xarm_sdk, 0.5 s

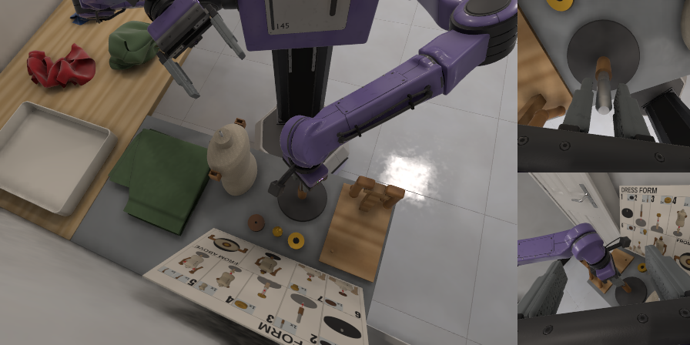R 415 -170 1183, 73 58 -36, 49 -81 -32, 94. L 510 -15 897, 0 0 -100, -79 -61 0, 27. Base. Camera 757 -38 1559, -38 -12 -92, -3 99 -12
right.set_servo_cartesian([415.2, -169.8, 1183.1, -138.6, -61.4, -6.5])
right.set_gripper_position(850)
left.set_servo_cartesian([509.6, -14.7, 896.8, 179.8, 0.1, -52.6])
left.set_gripper_position(248)
base.move(0.0, 0.0, 0.0)

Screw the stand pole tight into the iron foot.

right.set_servo_cartesian([415.2, -169.9, 1183.1, -138.6, -61.5, -6.5])
left.set_servo_cartesian([509.7, -14.9, 897.2, 180.0, 0.1, 16.9])
